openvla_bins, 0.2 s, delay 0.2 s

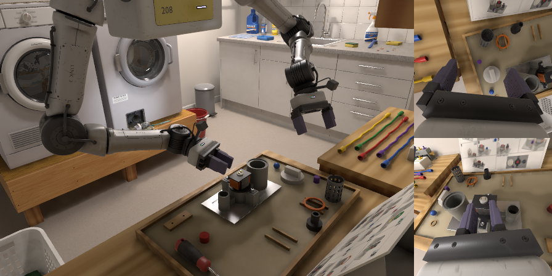R 54 78 876, 84 43 -33, -51 40 -76, 26. L 331 -34 910, 24 96 -16, -94 18 -29, 94. Base. Camera 570, -4 -90 -43

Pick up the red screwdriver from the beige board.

118 145 97 158 116 160 116 128 128 128 128 128 128 255 128 128 128
